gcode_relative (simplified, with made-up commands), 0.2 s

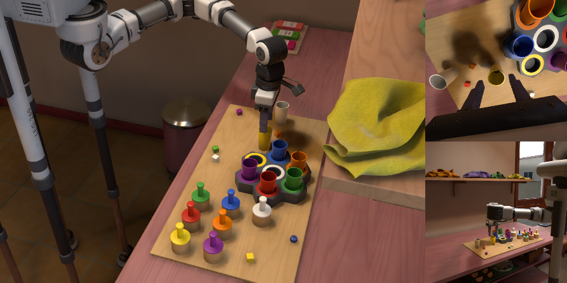R 697 123 103, 0 0 -100, 0 -100 0, 54. Base. Camera 895 -938 888, -25 74 -62, 95 32 0

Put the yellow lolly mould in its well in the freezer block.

G91 G1 X-0.1 Y0.0 Z-12.1 A0.0 B0.0 C0.0 S50.9
